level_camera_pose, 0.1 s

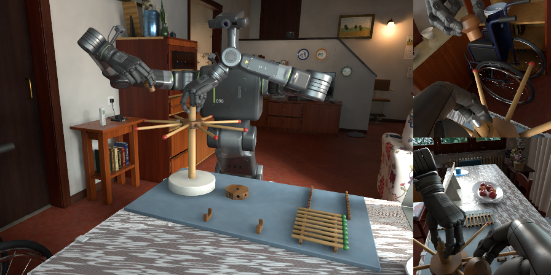R -202 67 1031, 52 76 38, 66 -8 -74, 30, tips 15 25 125, 24 70 125, 6 69 125, -10 43 56, -22 42 51. L -49 161 1054, -16 95 25, 89 3 45, 23, tips 15 -27 125, 24 -64 126, 6 -64 125, -10 -42 56, -22 -42 51. Base. Camera 476, 0 24 97, 100 -1 0
R450517508552576538566492426030t500500500i500500500m500500500r500500500l500500500 L488540514484595525589503545023t500500500i500500500m500500500r500500500l500500500 B500500500

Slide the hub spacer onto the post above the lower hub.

R450517508552576538566492426015t499512497i499495499m500494498r500499500 L488540514484595525589503545026t500501500i500497500m500497500r500501500l501501500
